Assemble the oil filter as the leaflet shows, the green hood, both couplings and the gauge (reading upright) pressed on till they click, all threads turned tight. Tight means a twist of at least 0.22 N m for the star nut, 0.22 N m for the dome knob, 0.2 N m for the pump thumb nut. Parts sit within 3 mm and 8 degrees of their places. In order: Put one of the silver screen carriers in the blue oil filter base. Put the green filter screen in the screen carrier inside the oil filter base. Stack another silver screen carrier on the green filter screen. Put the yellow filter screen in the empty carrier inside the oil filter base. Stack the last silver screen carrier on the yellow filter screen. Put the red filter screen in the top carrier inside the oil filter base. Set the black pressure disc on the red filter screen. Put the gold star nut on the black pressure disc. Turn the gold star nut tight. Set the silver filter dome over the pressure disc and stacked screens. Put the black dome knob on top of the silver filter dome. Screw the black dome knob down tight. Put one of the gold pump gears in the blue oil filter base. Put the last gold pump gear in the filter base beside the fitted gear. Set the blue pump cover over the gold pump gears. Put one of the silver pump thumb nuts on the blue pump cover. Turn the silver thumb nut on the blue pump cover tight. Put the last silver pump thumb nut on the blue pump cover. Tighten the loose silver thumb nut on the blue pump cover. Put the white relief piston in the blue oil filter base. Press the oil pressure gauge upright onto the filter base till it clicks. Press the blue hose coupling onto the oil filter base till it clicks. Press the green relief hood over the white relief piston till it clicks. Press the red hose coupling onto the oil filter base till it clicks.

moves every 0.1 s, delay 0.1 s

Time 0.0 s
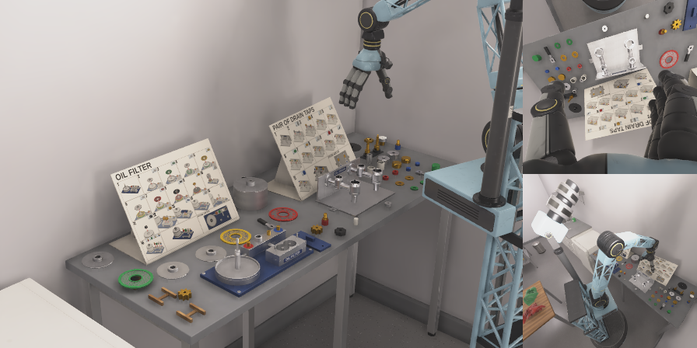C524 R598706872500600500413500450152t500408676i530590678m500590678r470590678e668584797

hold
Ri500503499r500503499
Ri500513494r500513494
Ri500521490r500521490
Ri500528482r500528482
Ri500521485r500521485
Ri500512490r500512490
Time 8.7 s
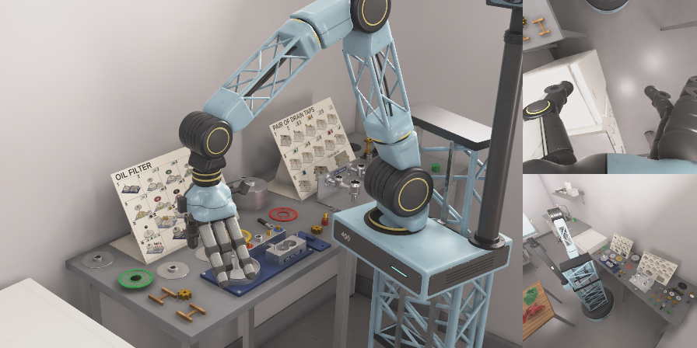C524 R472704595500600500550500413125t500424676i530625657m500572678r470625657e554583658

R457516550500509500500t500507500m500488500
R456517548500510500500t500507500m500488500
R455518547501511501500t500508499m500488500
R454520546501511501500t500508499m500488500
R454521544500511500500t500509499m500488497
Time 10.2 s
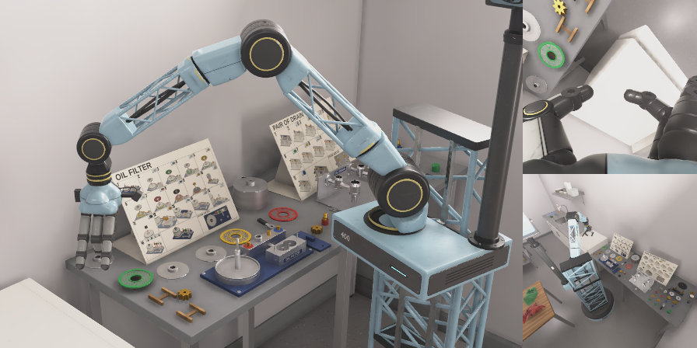C524 R402738663501600500492500400048t500462662i530625657m500533660r470625657e504611670

R460526547500512502500t500497501i500500499m500499500r500500499
R464525550500511501500t500499497i500501499m500503501r500501499
R467525552500511501500t500500498i500502498m500503502r500502498
R470525554500511501500t500501498i500501499m500503501r500501499
R475524556500510501500t500501499
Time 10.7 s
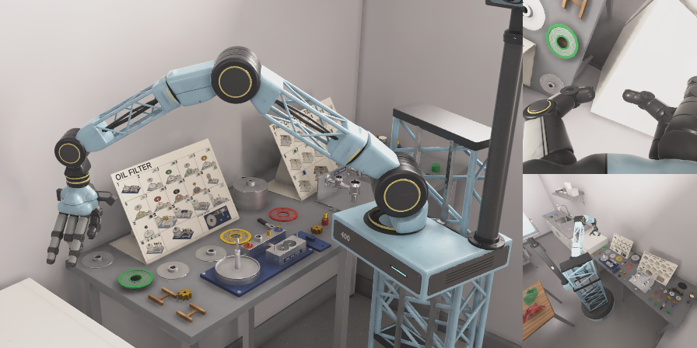C524 R383751688501600500471500404043t500464659i530624657m500531660r470624657e488630679

R480523559500509501500m500502500
R484523561500509501500
R488522562500508501500
R492523563501507501500e490530528
R497525562e493528528
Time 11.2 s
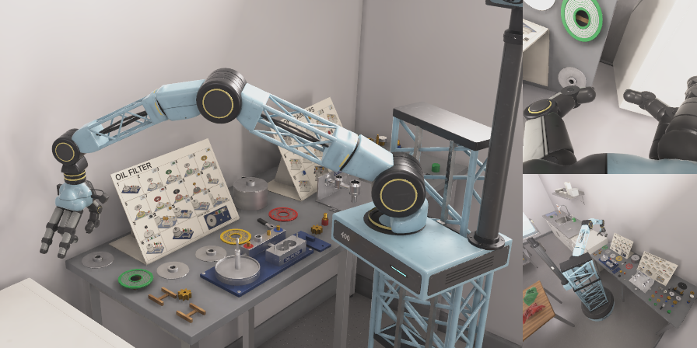C524 R374763719501600499456500410044t500465658i530624657m500532660r470624657e478648694

R500528559
R504532555500500501500
R506535548
R507535534
R507533520
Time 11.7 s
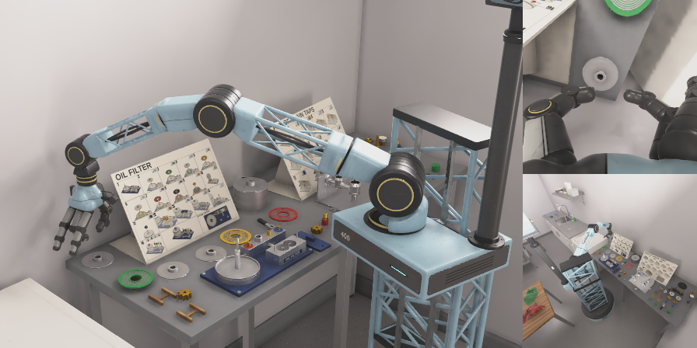C524 R375779747501600499454500411044t500465658i530624657m500532660r470624657e475664710

R505526508
R503520502
R500510500
hold
hold
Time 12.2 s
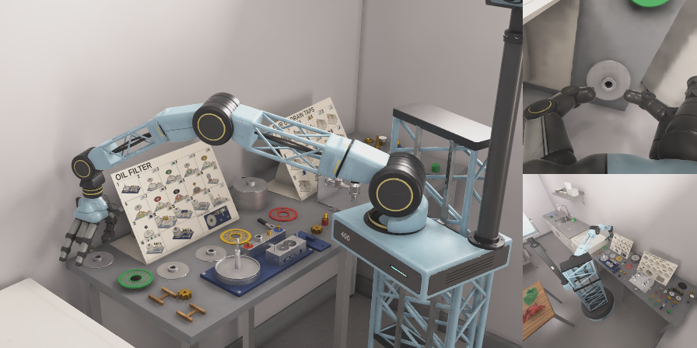C524 R377789751500600500454500411044t500465658i530624657m500532660r470624657e474671714

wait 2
R499510501
R497521503
R496528503
R497525502
R499519501
